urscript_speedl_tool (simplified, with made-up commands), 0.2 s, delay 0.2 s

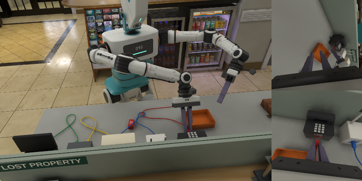R 227 718 644, 5 82 -56, -100 0 -8, 14. L 421 655 785, -42 78 -47, -39 -62 -68, 28. Base. Camera 762, -3 59 81, 100 5 0

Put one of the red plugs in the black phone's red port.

right: speedl(in_tool([0.041, -0.001, 0.031, -0.03, 0.00, -0.03]), a=5)
right: rq_move(255)
left: speedl(in_tool([0.000, 0.000, 0.000, 0.00, 0.00, 0.00]), a=5)
left: rq_move(200)
set_base([-0.002, 0.000, 0.00])
